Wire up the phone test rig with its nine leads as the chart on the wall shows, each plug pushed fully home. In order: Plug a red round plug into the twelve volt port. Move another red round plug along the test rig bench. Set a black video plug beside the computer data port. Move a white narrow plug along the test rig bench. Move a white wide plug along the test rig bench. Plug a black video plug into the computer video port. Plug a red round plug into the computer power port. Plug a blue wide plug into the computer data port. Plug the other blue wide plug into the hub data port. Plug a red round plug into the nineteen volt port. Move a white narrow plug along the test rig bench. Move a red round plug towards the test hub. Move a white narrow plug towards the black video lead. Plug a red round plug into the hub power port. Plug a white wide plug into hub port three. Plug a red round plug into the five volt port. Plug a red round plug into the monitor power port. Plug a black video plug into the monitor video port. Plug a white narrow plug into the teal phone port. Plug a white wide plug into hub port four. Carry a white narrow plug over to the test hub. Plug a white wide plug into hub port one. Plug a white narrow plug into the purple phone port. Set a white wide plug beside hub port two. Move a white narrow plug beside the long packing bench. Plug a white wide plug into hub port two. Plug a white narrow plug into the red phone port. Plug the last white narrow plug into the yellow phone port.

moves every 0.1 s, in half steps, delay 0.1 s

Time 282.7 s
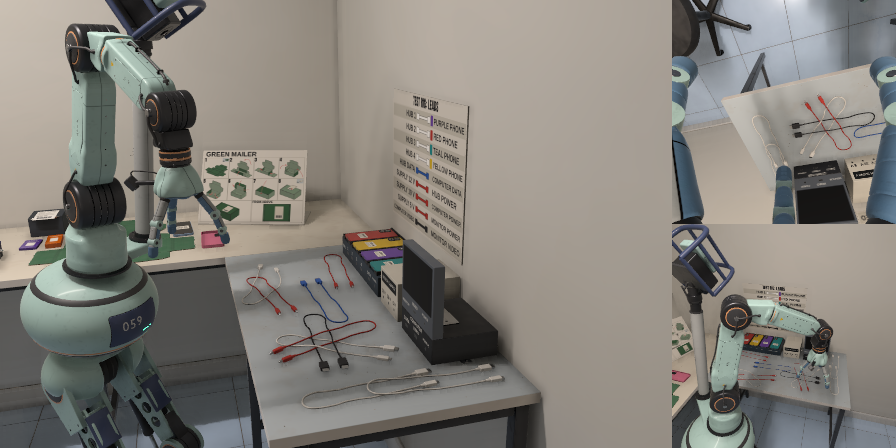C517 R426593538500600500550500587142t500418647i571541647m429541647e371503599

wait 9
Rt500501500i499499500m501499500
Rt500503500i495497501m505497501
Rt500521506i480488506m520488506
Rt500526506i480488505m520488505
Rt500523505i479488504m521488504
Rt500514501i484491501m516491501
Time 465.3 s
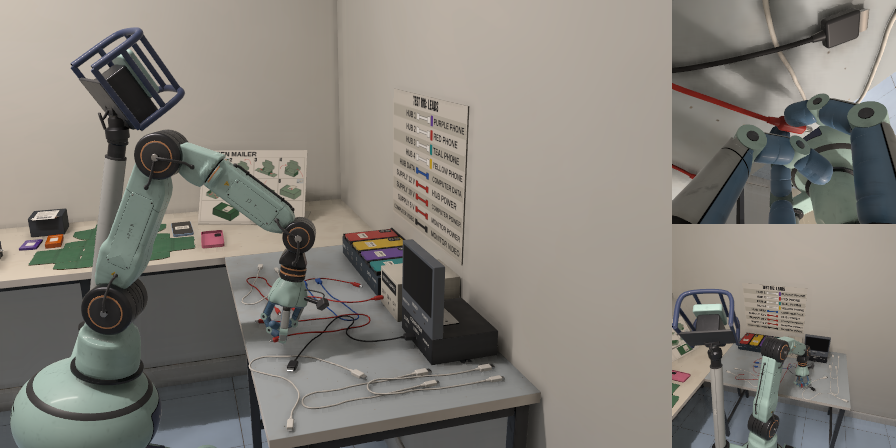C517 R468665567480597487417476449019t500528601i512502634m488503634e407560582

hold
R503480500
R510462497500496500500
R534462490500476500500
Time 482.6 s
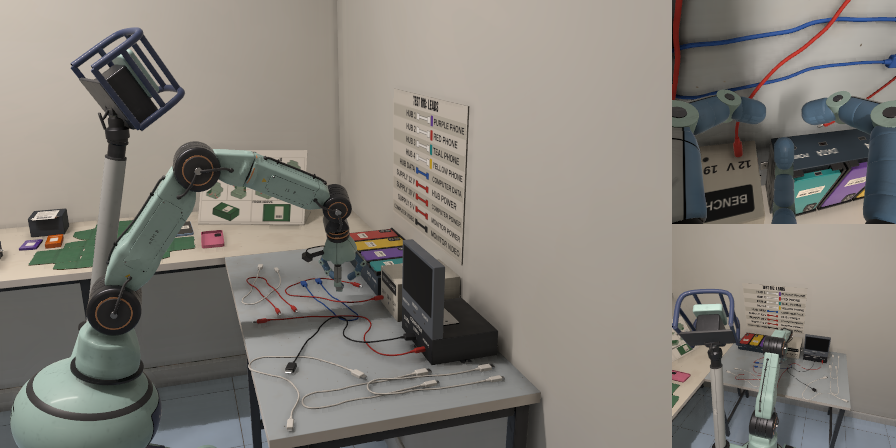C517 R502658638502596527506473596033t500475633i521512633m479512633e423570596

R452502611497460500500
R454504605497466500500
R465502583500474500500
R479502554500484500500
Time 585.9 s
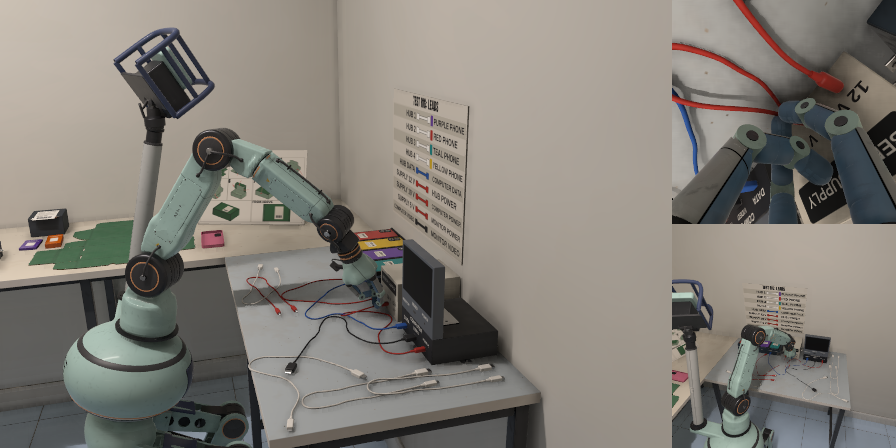C517 R525667616540591511588459523011t500528600i505502645m494503644e429566628

R500500497i487509497m514508497
Rt500500501i489505496m516504495
Ri495500498m517501493
Rt500501502i497498498m517498490
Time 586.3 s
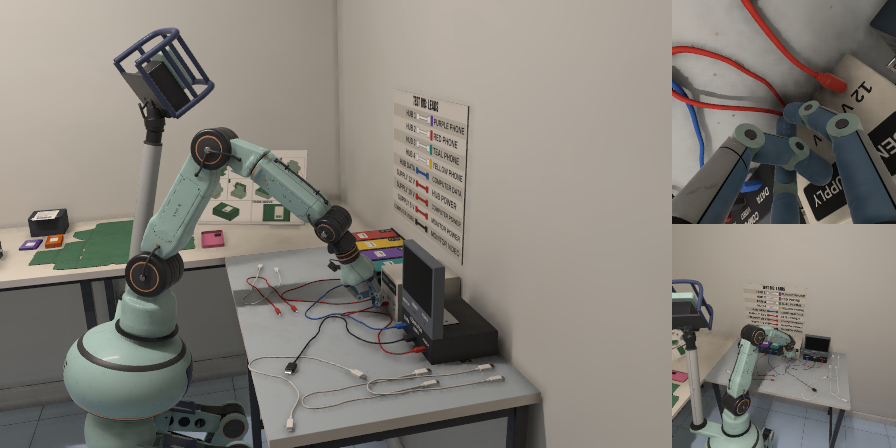C517 R525667616540591511588458523012t500528601i507505646m496505646e428565628

Rm515497490
R503502502i495499498m512497492
Rt500500498m504498496
R500500500t500499498m500499499
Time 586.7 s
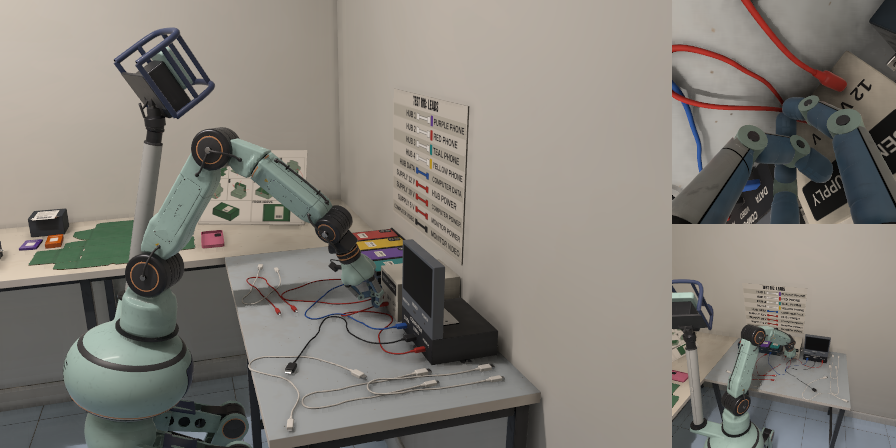C517 R525667616540591511588458523012t500529602i509502646m498503644e428565628

Rm499499499
hold
Rm500499500
Rt500500501
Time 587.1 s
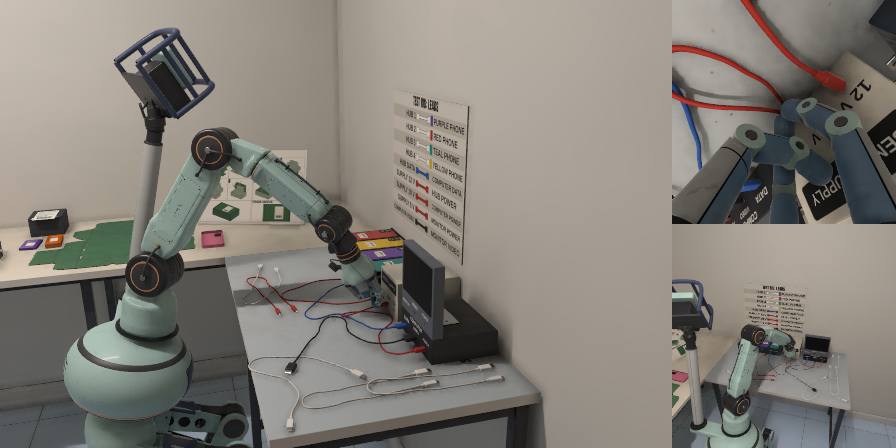C517 R525667616540591511588458523011t500528601i507502646m495503644e428565628

Ri507506500m490505502
Rt500501502
Ri508506500m490506502
Ri509507500m493505501
Rt500500498i508506501
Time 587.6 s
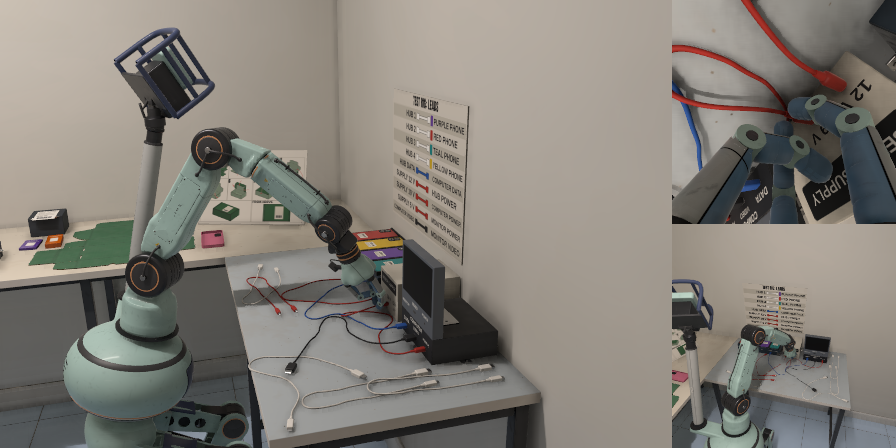C517 R525667616541591511588458523025t500528603i514507646m486508646e428565628

Ri504503501
Rt500499498i500500501
Rm499500500
hold
Rt500500501
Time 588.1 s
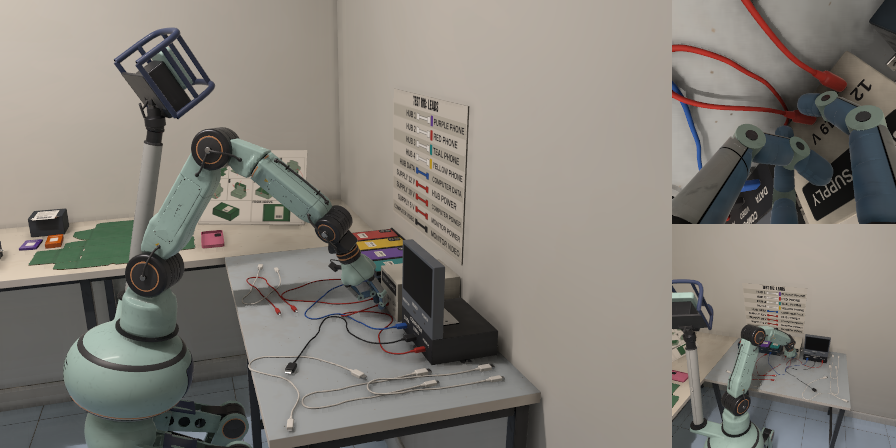C517 R525667616541591511588458523031t500528602i518511647m482510646e428565628

hold
Rt500501502
hold
R498494499t500485516i500500487m499500488
R494472498t500457529i502501489m497502489
R481454506499496502500t500454526i502501489m498501489
R454450533498480506500
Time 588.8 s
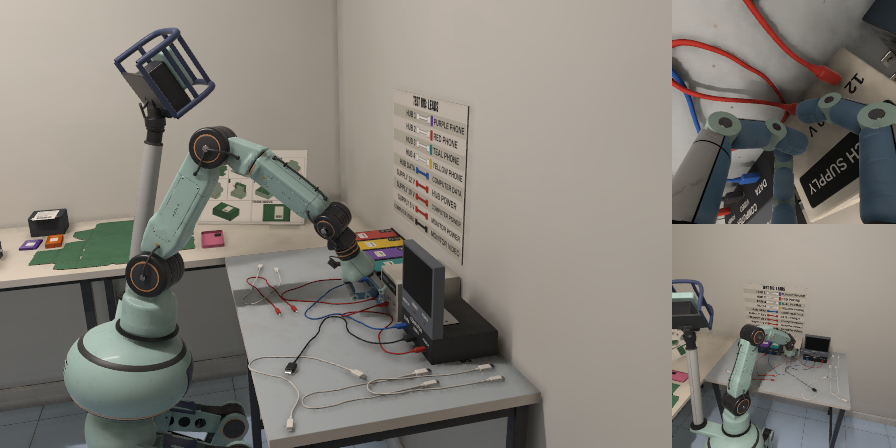C517 R523661616540591511588458524018t500493629i518511635m481511635e424563629

R434460561497466510500t500485504
R427478578496456512500
R427494585493450513500
R426502587493446513500
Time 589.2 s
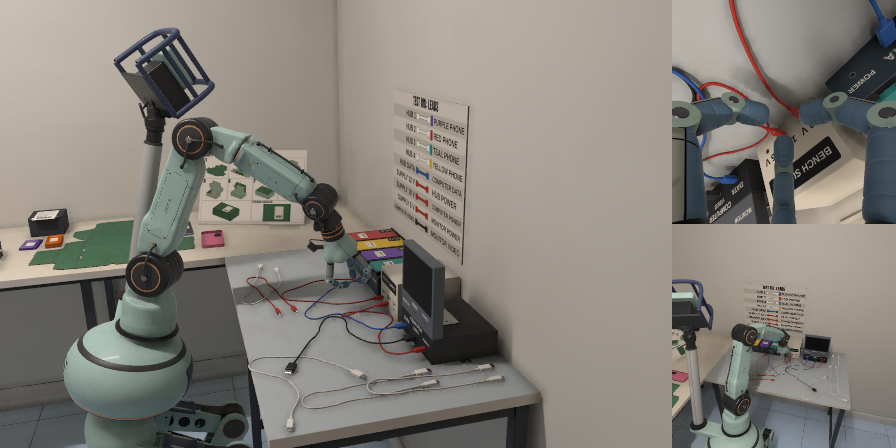C517 R508656632529594518579466552028t500478633i519511633m481511633e414558633

R428504584491444513500
R427504585489442512500
R428504586489442512500
R430504585487440511500
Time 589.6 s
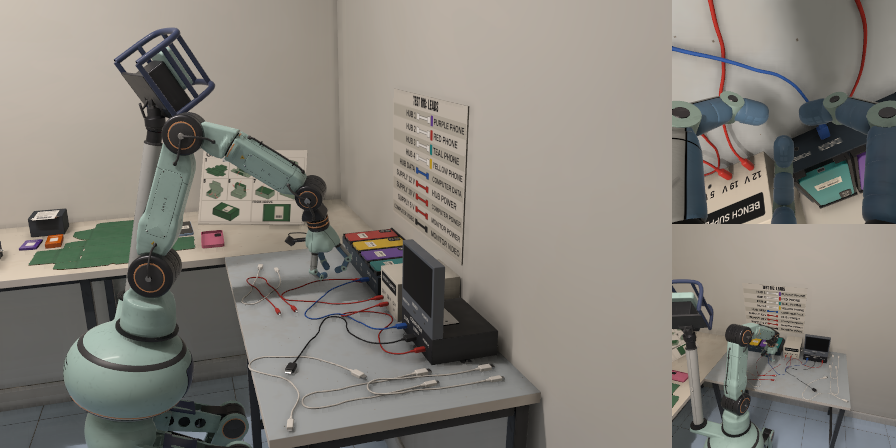C517 R492657650513597519553477581028t500478633i519511633m481511633e407556635

R430502585486440510500
R428504584487442508500
R427504585487444505500
R424504589488444503500
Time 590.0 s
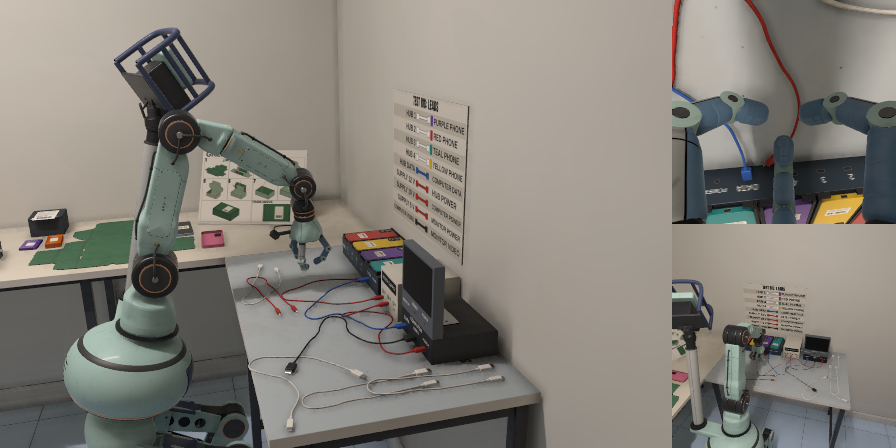C517 R477658668502599511515489598028t500478633i519511633m481511633e403555635

R424504589489448502500
R426502587489452502500
R430502580490460500500
R445502564493472500500
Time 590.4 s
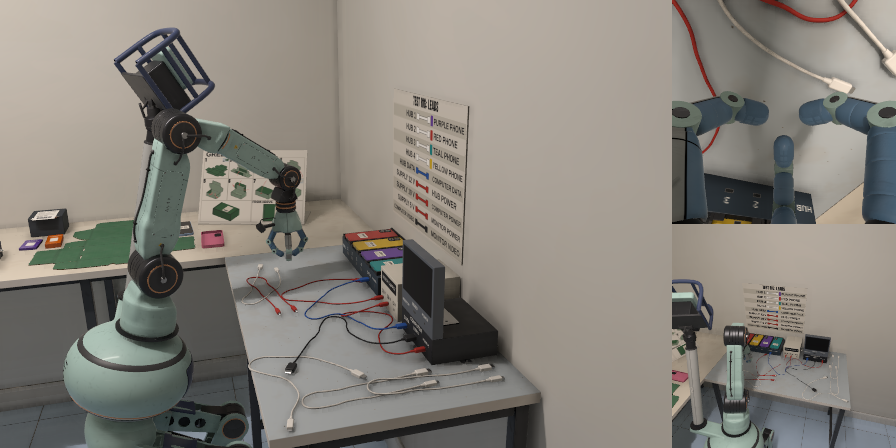C517 R461658686500600501479499598028t500478633i519511633m481511633e403555635

R465502539497484500500
R486502517
R497502505502498501500
hold
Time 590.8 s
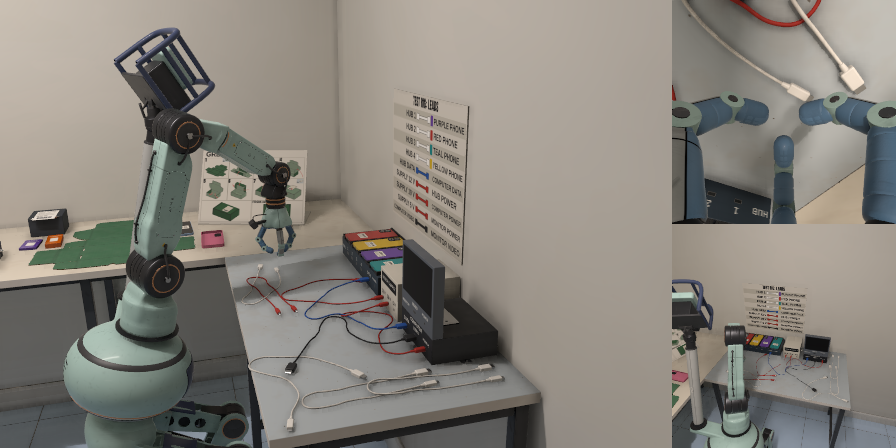C517 R456658691500600500472500596028t500478633i519511633m481511633e403555636

hold
Rt500511503
Rt500511505
Rt500517496
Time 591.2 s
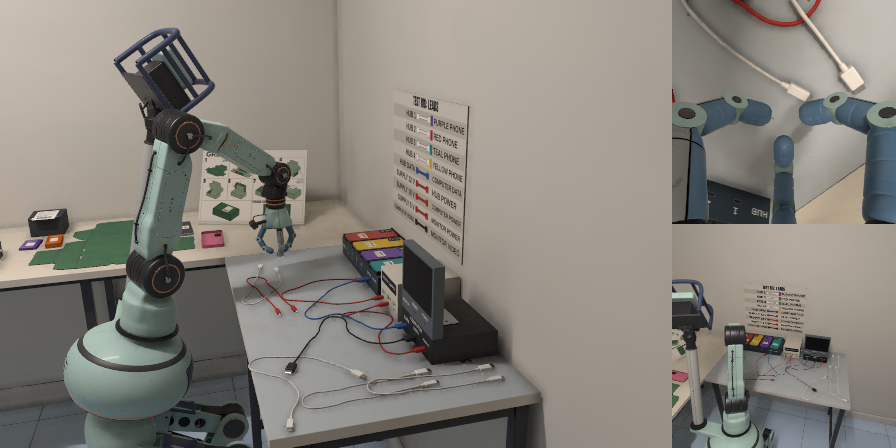C517 R456658691500600500472500596023t500486636i519511633m481511633e403555636

Rt500521488
Rt500521487
Rt500519485
Rt500517483
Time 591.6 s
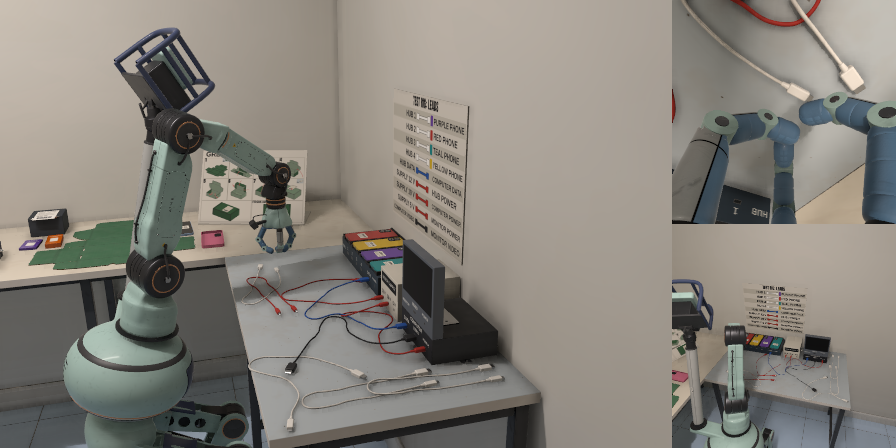C517 R456658691500600500472500596021t500511622i519511633m481511633e403555636

Rt500516482
Rt500512485
hold
hold
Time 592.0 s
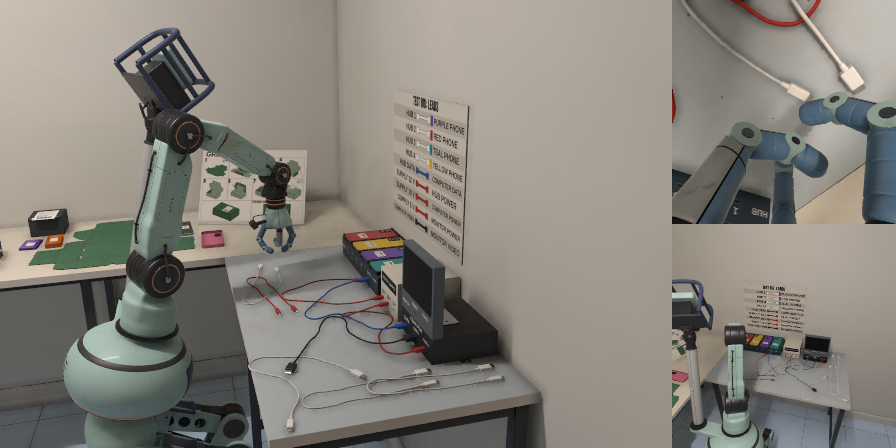C517 R456658691500600500472500596032t500527602i519511633m481511633e403555636

R499510502
R499522502
R497536500t500500501
R494544501
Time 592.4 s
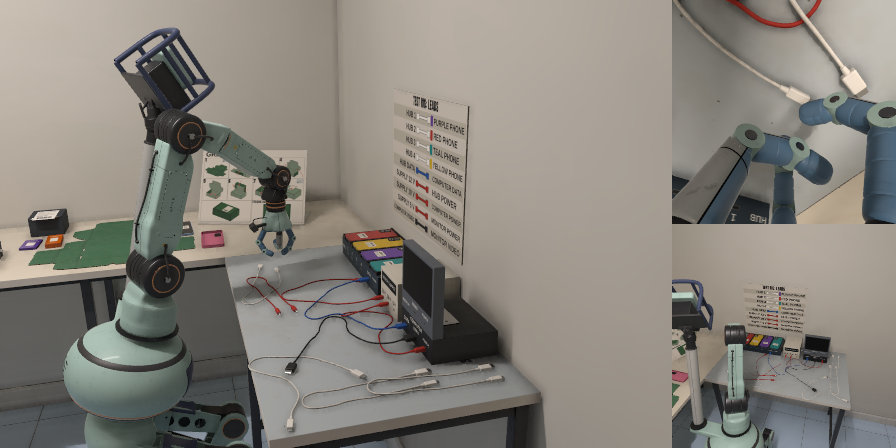C517 R456663691500600500472500596032t500528601i519511633m481511633e405556638

R494550501
R497548500
R498536499
R498524499
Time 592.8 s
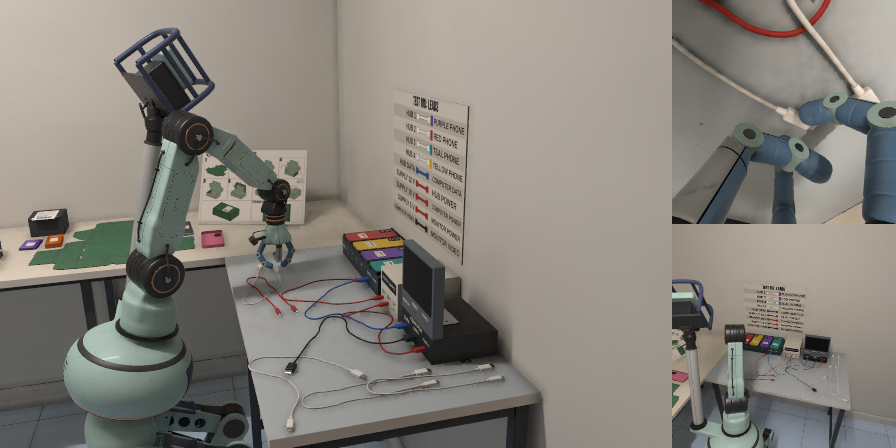C517 R455673691500600500472500596032t500528602i519511633m481511633e409557641

R500516500
R500512500
hold
hold
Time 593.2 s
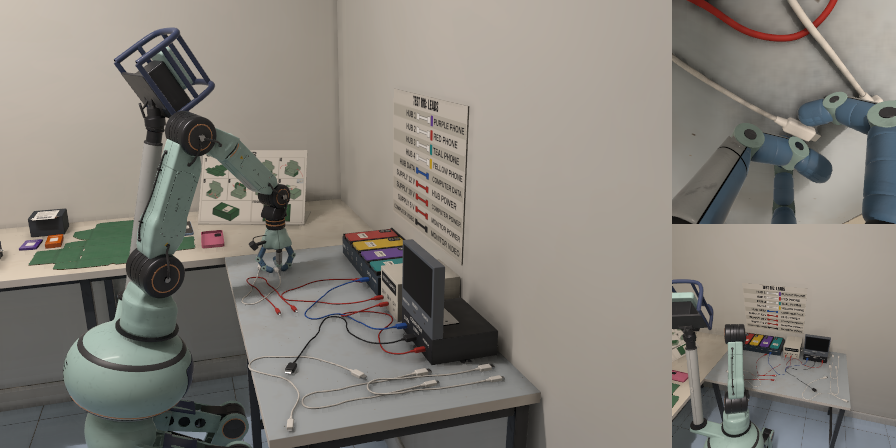C517 R455675691500600500472500596032t500528602i519511632m481511632e409558642

hold
R498500499
R497498498
hold
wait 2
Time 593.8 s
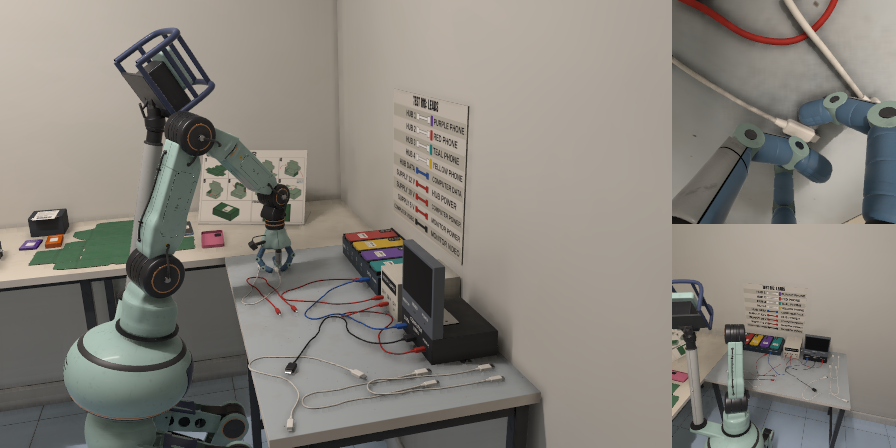C517 R455674691500600500472500596032t500528602i519511633m481511633e409558642

Ri493496502m508496502
Ri490494498m510495498
Ri490494498m510495498
Ri489494495m511494495
Ri488495493m512494494
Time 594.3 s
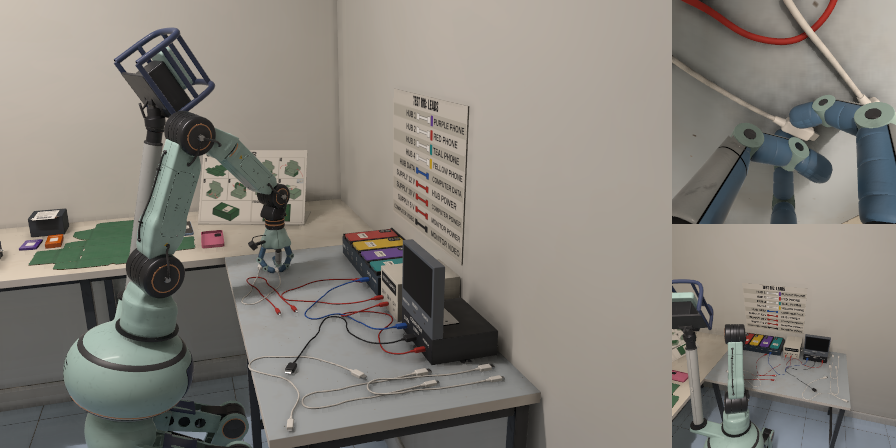C517 R455674691500600500472500596021t500528602i513505633m487506633e409558642

Rm512496493
hold
Ri488499493m511499494
hold
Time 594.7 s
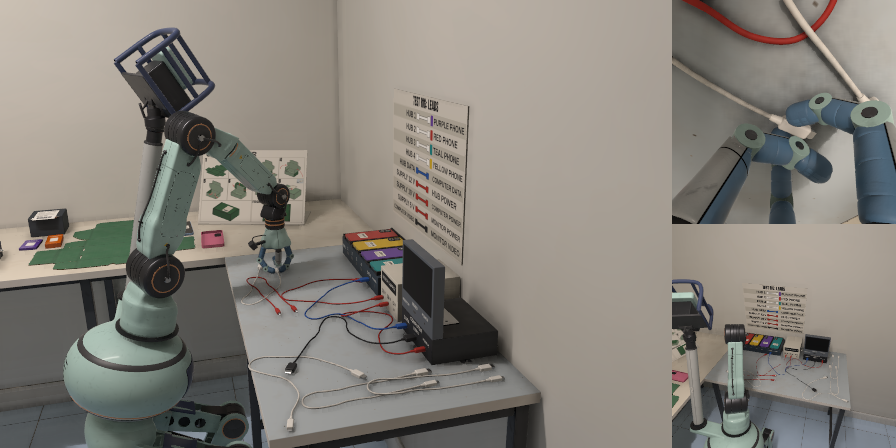C517 R455674691500600500472500596020t500528602i513503633m487504633e409558642

hold
R500486500
R502468501500502500500
R504446501500512500500
R508434499500526500500
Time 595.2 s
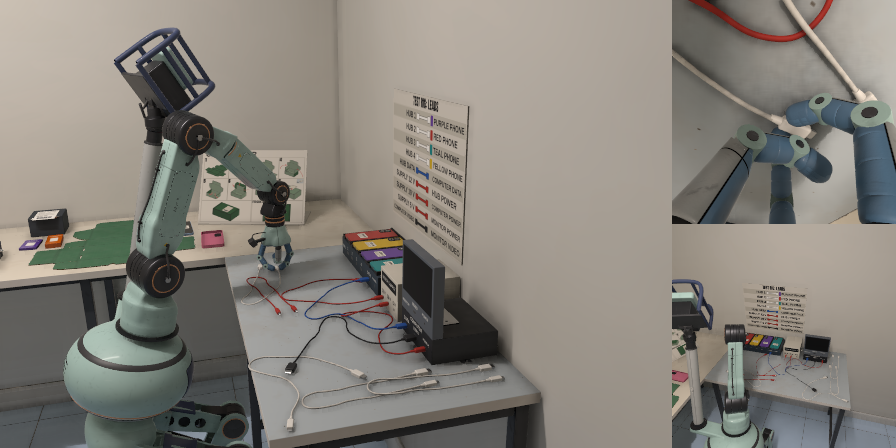C517 R455670691500600500474500597020t500528602i513503633m487504633e406556639

R523440492500540500500
R538452485499550502500
R550472482499554502500
R557488479500556500500
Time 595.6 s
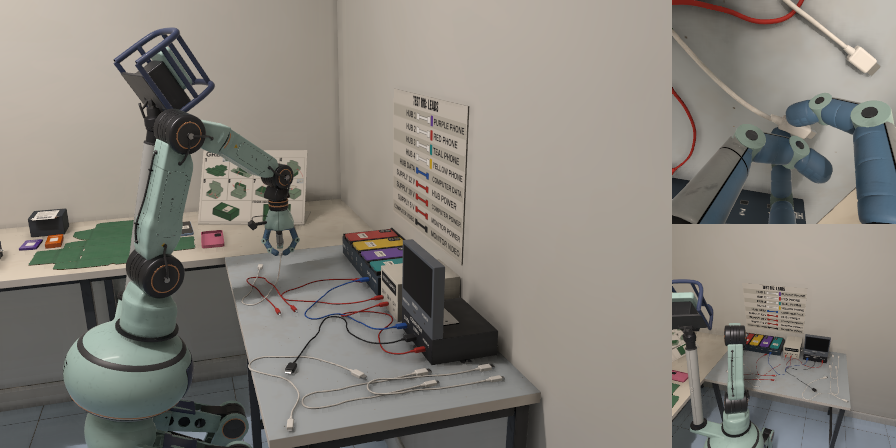C517 R461658689499600500506500600020t500528602i513503633m487504633e405556637

R561498477500556500500
R558508477500558500500
R547526482498554499500
R531542488498546499500
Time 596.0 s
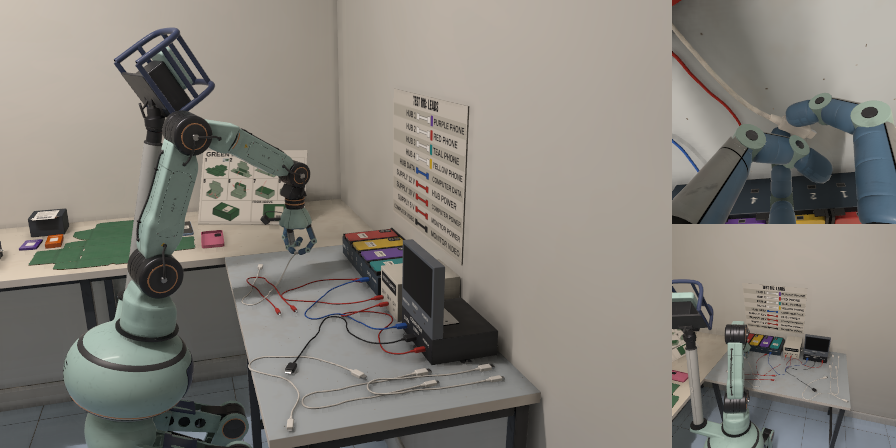C517 R473658684499600501547500588020t500528602i513503633m487504633e411558640

R515542493498534499500
R504532498498522499500
R500518500
R500506500500502500500
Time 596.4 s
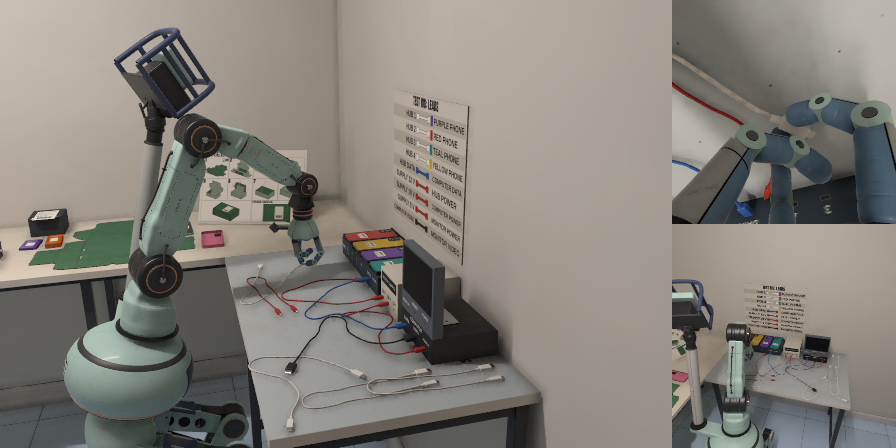C517 R476666683499600500565501576020t500528602i513503633m487504633e414560642

hold
hold
R500506500
R500516500
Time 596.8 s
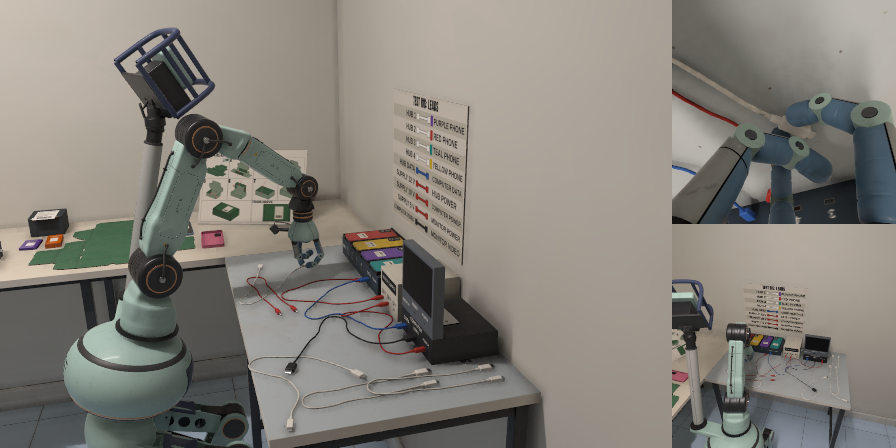C517 R476666683499600500566500576020t500528602i513503633m487504633e415560643

R500528500
R500534500
R500528500
R498518499
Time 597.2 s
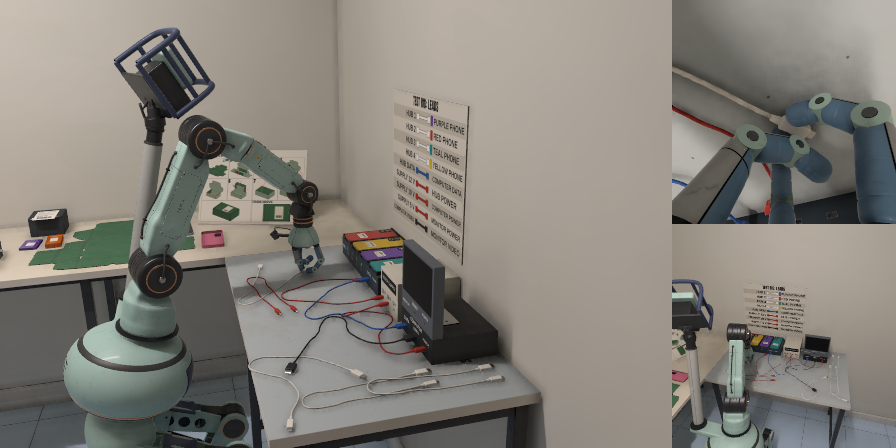C517 R476673683499600500565501576020t500528602i513503633m487504633e417561644

R498510499
hold
hold
hold
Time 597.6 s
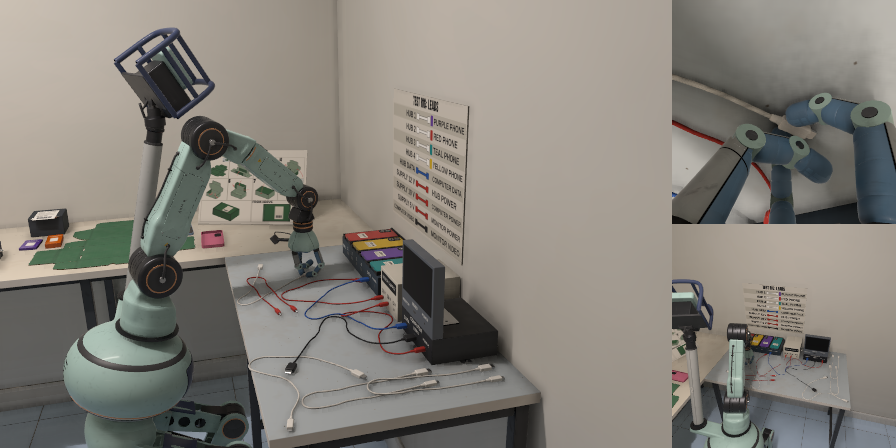C517 R476674683500600500565500576020t500528602i513503633m487504633e418561644

Ri506504501m493504501
Ri514510507m486510507
Ri513512507m486511507
Rt500500498i514512507m486512507
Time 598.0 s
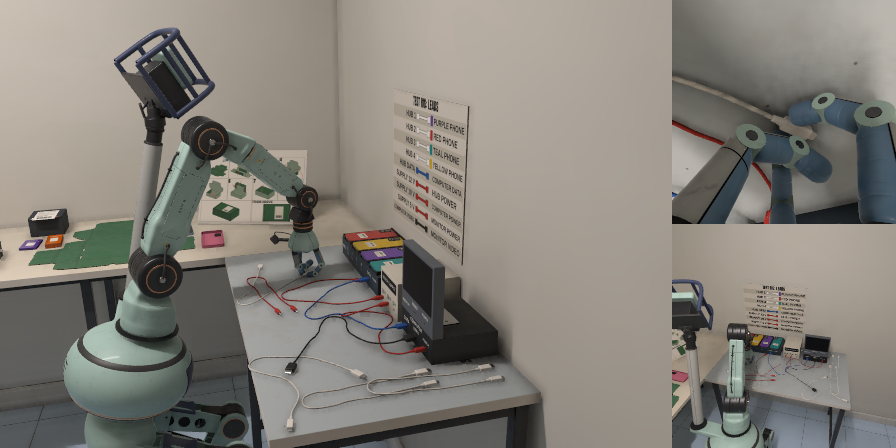C517 R476674683500600500565500576026t500528602i516506634m484506634e418561644

Ri511510506m489510506
Ri508506505m493506505
Ri503500504m498501504
R500510503i499495503m502496503
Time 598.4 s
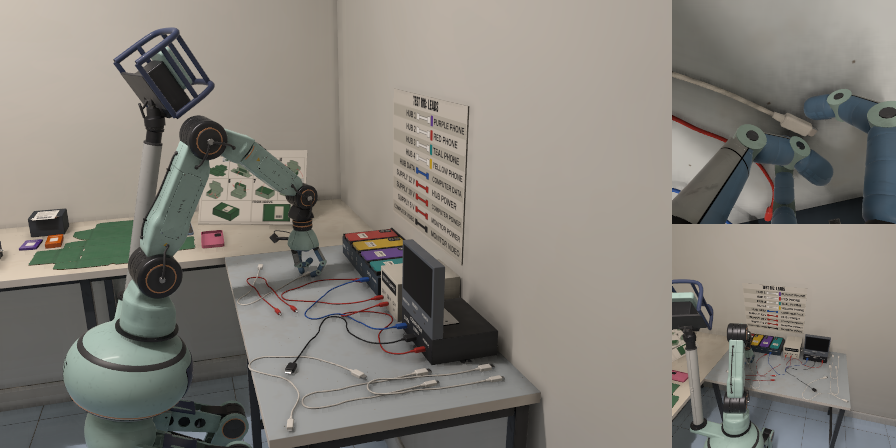C517 R476673683500600500565500576038t500528600i523514638m477513638e417561644

Rt500500501i495491502m506493502
hold
hold
hold
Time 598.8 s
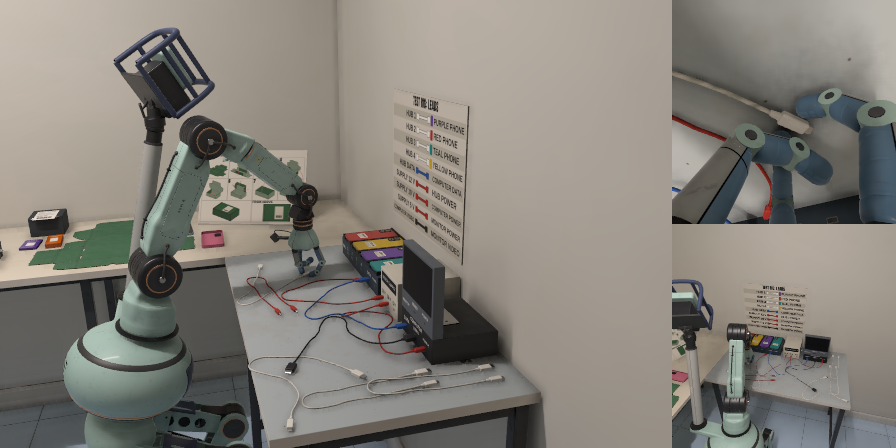C517 R476673683500600501565499576027t500528601i518506638m483507638e417561644

R500482500t500500501i504504502m495503502
R501454496500504500500i502502501m498502501
R498440472502526497500t500488510i502503497m498502497
R492444445503552495500t500468522i507506495m493506495
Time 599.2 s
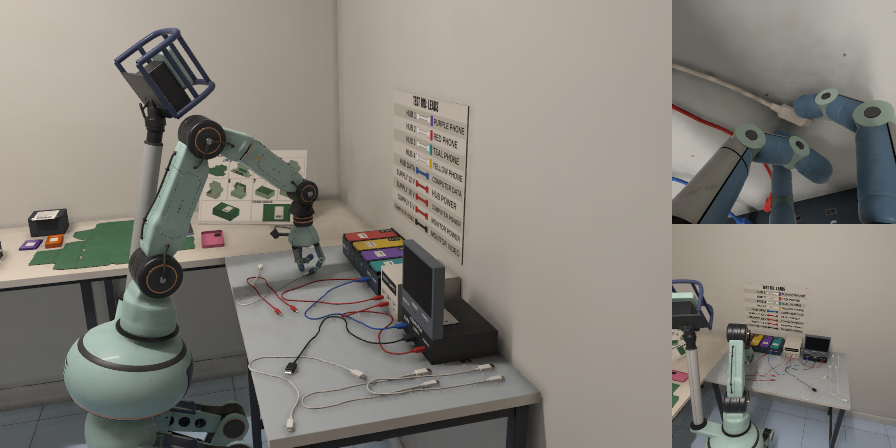C517 R477667682501600501568499573030t500528602i519507639m482508639e412559641

R491462427505566493500t500465523i502504495m497504495
R490482424505570493500t500469518i499502497m500502497
R490494424502572494500t500480510i497500498m503499498
R491498427500574493500t500488505
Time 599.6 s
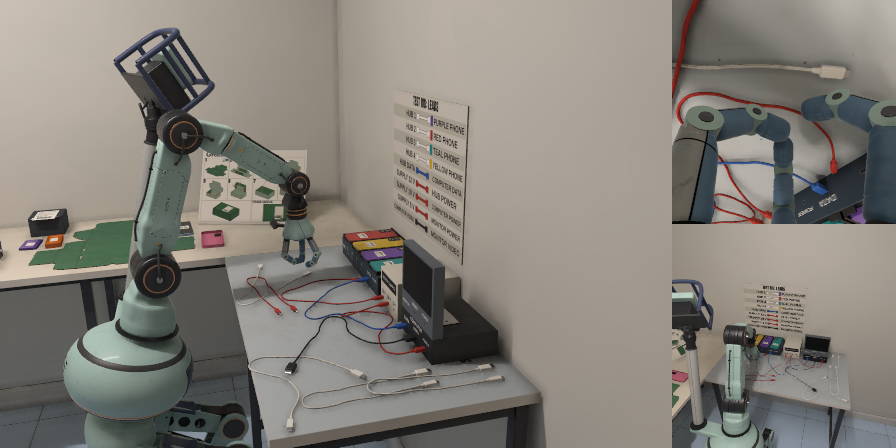C517 R474660667506600503595493532023t500489629i521511634m479512634e400555634

R490500429499572492500t500493502i498500499
R490498429497574490500
R490498431497574490500
R491498430496574492500
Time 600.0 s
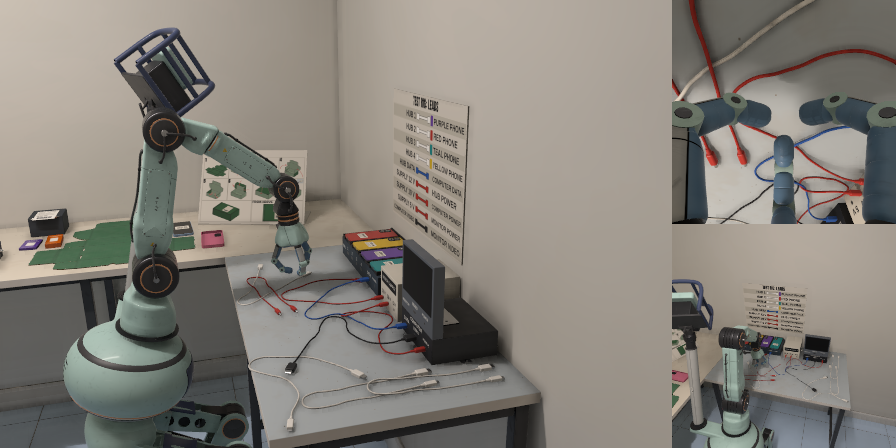C517 R472660651513599497596487477027t500479632i519511633m481511633e392553632

R490498429495572494500
R491498427493572493500
R491498423492568494500
R490498421491564496500
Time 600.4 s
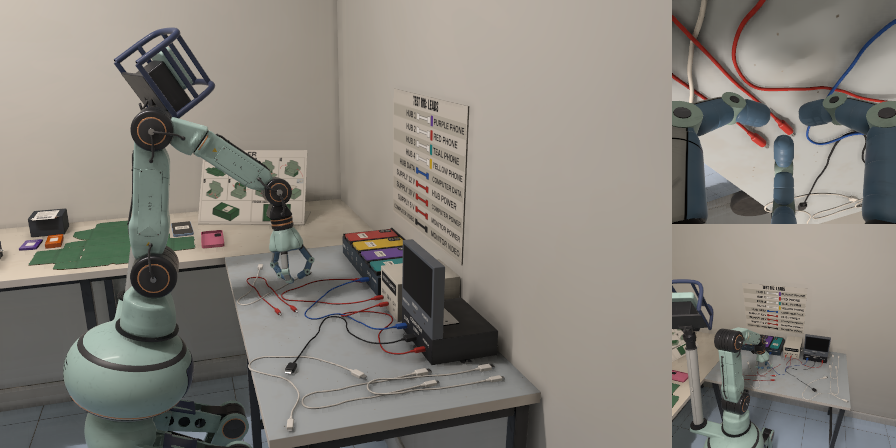C517 R470659635514598487570480431027t500479632i519511633m481511633e388553632

R493498438492546497500
R496500458496528499500
R497500476497514500500
R499500492498506499500
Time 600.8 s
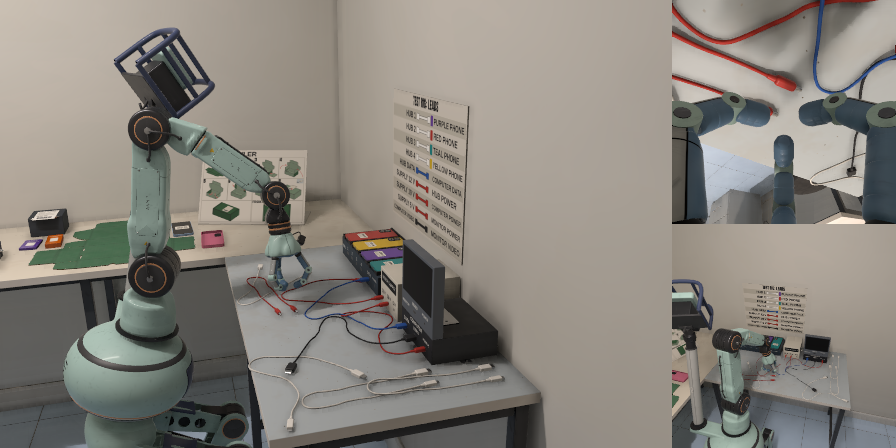C517 R469659623510597480545477414027t500479632i519511633m481511633e388553634

hold
hold
Rt500506504
Rt500508507
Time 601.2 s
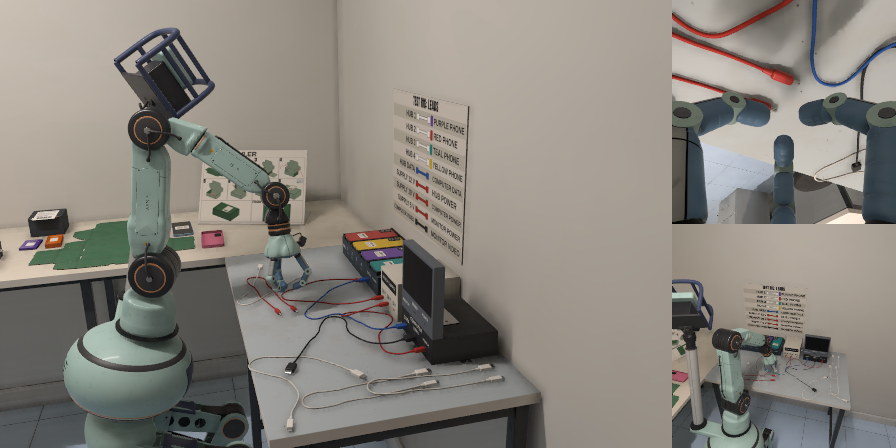C517 R468659622511597479544476413027t500479632i519511633m481511633e388553634

Rt500515498
Rt500520489
Rt500520488
Rt500518486
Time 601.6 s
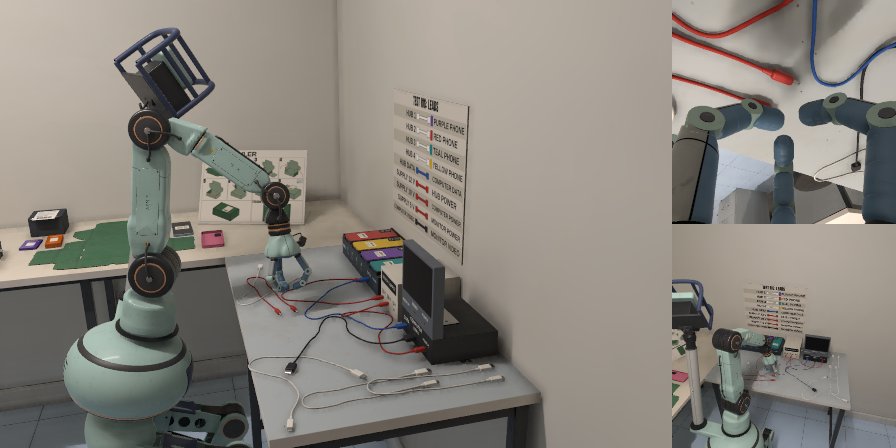C517 R468659622511597479544476414014t500499629i519511633m481511633e388553634

Rt500517485
Rt500515484
Rt500514484
Rt500510488
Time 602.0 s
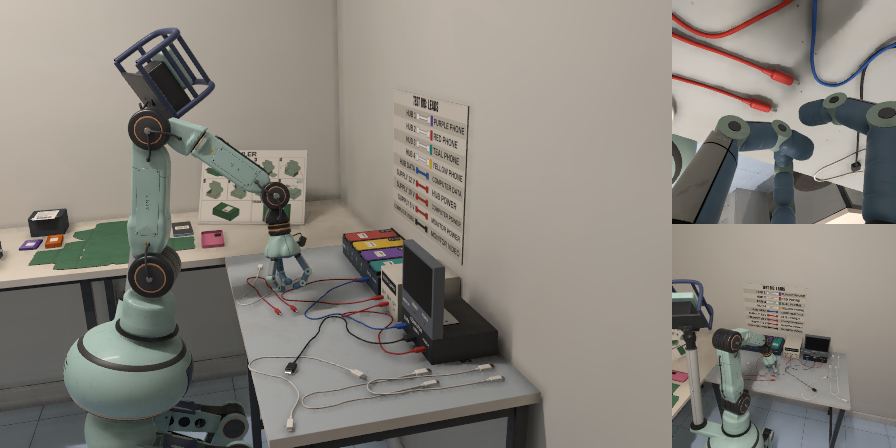C517 R468659622511597479544476414027t500520611i519511633m481511633e388553634

hold
hold
R502508504499498502500
R504520508
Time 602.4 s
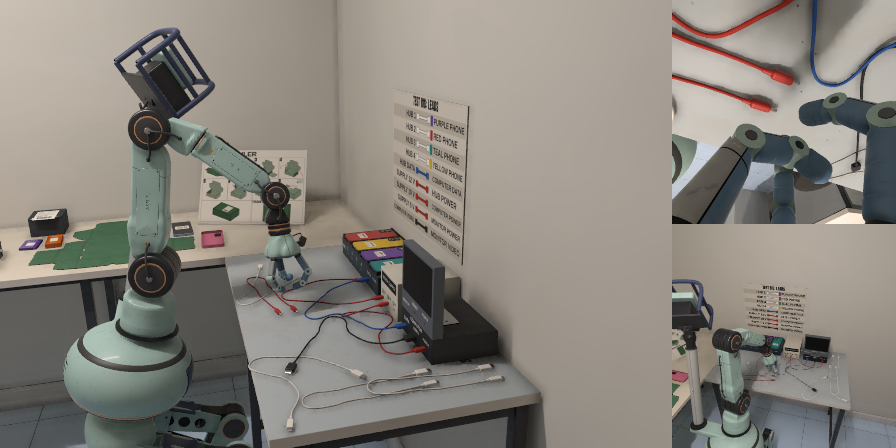C517 R468659622511597479544476414032t500528601i519511633m481511633e389553634

R506534512500496500500t500500501
R505546513500494500500
R502550511
R501548508500496500500
